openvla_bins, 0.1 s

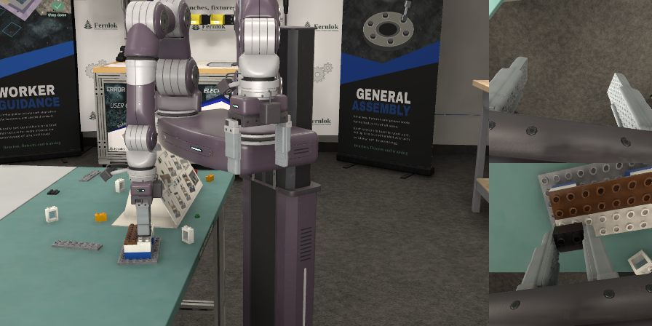R -244 157 1481, 0 97 24, -8 -24 97, 30. L 25 0 1104, 0 97 24, 84 -13 53, 94. Base. Camera 1360, 0 -97 -25

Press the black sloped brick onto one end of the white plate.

128 130 128 127 128 129 56 128 128 128 128 128 128 255 128 128 128
